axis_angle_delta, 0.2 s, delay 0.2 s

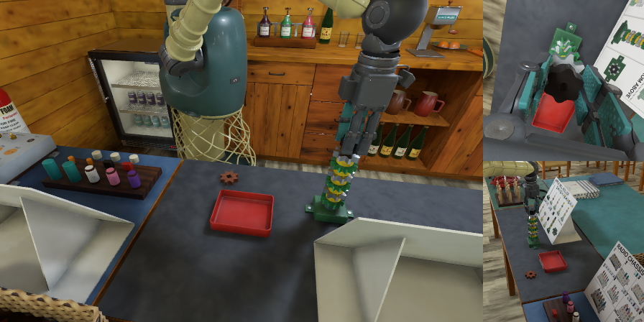R 925 -292 229, 0 0 -100, 68 -73 0, 40. Camera 1096 -759 500, -60 53 -60, 66 75 0

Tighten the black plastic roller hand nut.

position: 0.0 0.0 -0.1; rotation: 0.02 0.16 0.99 2.2; gripper: 5.6
